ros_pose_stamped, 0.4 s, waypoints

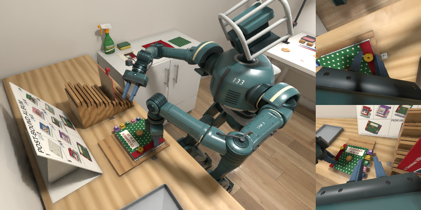R 516 -198 144, 67 47 -58, 58 -82 0, 28. L 489 16 52, 0 0 -100, 45 90 0, 33. Base. Camera 774 486 749, -39 -63 -67, -86 51 2
right_pose: {position: {x: 0.5164, y: -0.1979, z: 0.1436}, orientation: {x: -0.846, y: -0.268, z: -0.439, w: 0.138}}
right_gripper: {position: 0.0282}
left_pose: {position: {x: 0.4889, y: 0.0162, z: 0.0525}, orientation: {x: -0.229, y: -0.974, z: 0.000, w: 0.001}}
left_gripper: {position: 0.0327}
base: {forward: 0.0000, left: 0.0000, turn_left: 0.000}

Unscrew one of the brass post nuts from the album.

left_pose: {position: {x: 0.4890, y: 0.0163, z: 0.0524}, orientation: {x: -0.431, y: -0.902, z: 0.003, w: 0.001}}
left_gripper: {position: 0.0190}
